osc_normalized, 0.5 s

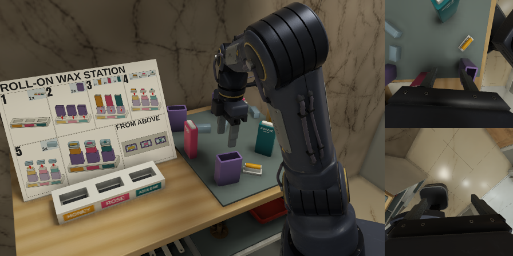R 435 -296 256, 0 0 -100, 0 -100 0, 110. L 242 421 114, -1 0 -100, -80 -61 0, 58. Base. Camera -472 318 595, 81 23 -54, 29 -96 3

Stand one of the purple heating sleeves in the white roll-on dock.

[-0.005, -0.001, 0.002, 0.000, 0.000, 0.000, -1.00, -0.327, -0.122, -0.005, 0.003, -0.007, -0.053, -0.05, 0.000, 0.000, 0.000]
